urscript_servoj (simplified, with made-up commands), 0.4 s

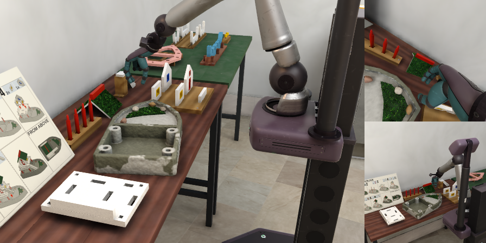R joints 4 23 -4 102 1 18 1, 595 -55 153, -1 0 -100, 99 -16 -1, 33, tips 15 23 124, 24 71 125, 6 71 125, -10 40 66, -21 39 60. Torso joints 645. Camera 50 1208 635, 25 -87 -43, -96 -29 1
servoj([0.0671, 0.4049, -0.0716, 1.7771, 0.0238, 0.3224, 0.0150])
rq_move(166)
set_thumb([0.015, 0.023, 0.124])
set_index([0.024, 0.071, 0.125])
set_middle([0.006, 0.071, 0.125])
set_ring([-0.010, 0.040, 0.066])
set_little([-0.021, 0.039, 0.060])
set_torso([0.645])

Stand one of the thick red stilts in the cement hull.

servoj([-0.2670, 0.6238, -0.2719, 1.4687, -0.0654, 0.4421, 0.3622])
rq_move(165)
set_thumb([0.015, 0.022, 0.124])
